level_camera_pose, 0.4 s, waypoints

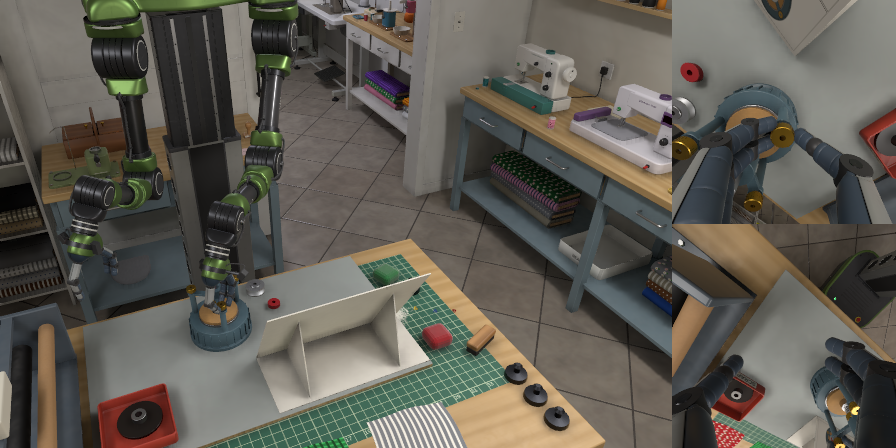R -610 900 1100, 0 100 1, 38 -1 93, 90, tips 0 -54 146, 12 53 146, -12 53 147. L -299 967 1092, 0 100 0, -36 0 -93, 18, tips 0 18 145, 12 -16 147, -12 -17 147. Base. Camera 1971, 0 55 83, 100 0 0
R348725525500600501538499593090t500500500i500500500m500500500 L425742523500600500464500407018t500500500i500500500m500500500 B500500500

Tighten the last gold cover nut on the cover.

L425742523501600500405501470001t500489496i500508497m500509496
